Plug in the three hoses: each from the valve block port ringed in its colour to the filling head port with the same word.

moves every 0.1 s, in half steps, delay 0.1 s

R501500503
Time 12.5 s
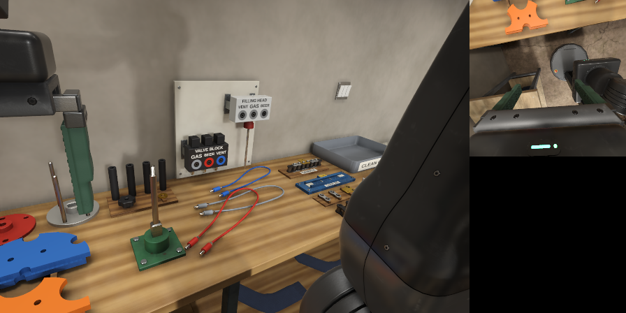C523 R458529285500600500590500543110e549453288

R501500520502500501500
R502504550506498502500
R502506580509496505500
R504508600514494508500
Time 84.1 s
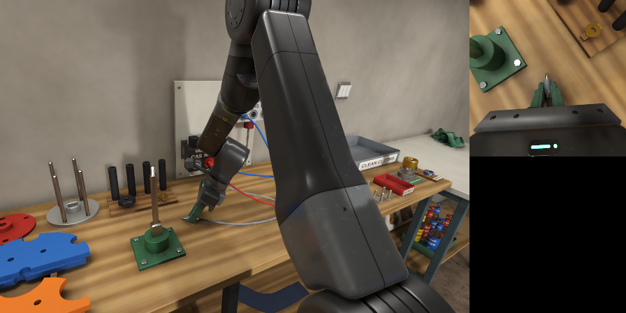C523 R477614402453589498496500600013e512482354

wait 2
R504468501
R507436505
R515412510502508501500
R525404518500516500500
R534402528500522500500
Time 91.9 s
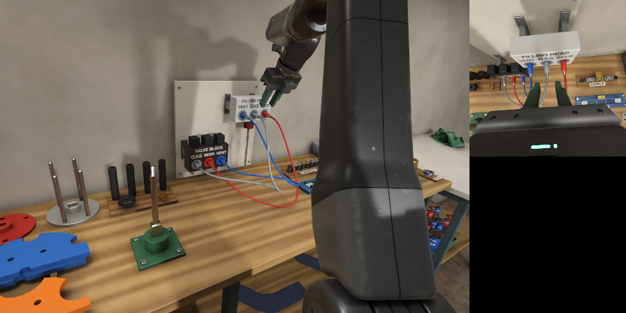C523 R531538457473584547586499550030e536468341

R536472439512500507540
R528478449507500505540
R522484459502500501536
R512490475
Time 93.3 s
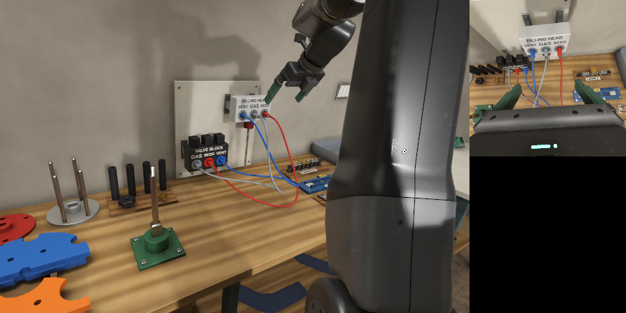C523 R540532443469579553586500550110e541459323

done
